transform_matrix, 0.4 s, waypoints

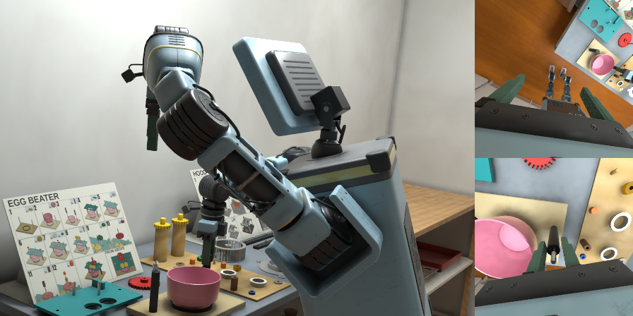R 418 -302 937, 1 1 -100, 0 -100 -1, 30. L 406 161 1332, 0 0 -100, 0 -100 0, 110. Base. Camera -104 1510 1544, 24 -96 -16, -96 -26 9
right matrix: 1.000 0.005 0.011 0.418 0.005 -1.000 0.006 -0.302 0.011 -0.006 -1.000 0.937; gripper: 0.030
left matrix: 1.000 0.000 0.000 0.406 0.000 -1.000 0.000 0.161 0.000 0.000 -1.000 1.332; gripper: 0.110
base: 0.000 0.000 0.000

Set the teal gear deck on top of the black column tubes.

right matrix: 0.999 -0.013 0.034 0.432 -0.013 -1.000 0.005 -0.295 0.034 -0.006 -0.999 0.999; gripper: 0.025
left matrix: 1.000 0.001 0.001 0.406 0.001 -1.000 0.000 0.161 0.001 0.000 -1.000 1.332
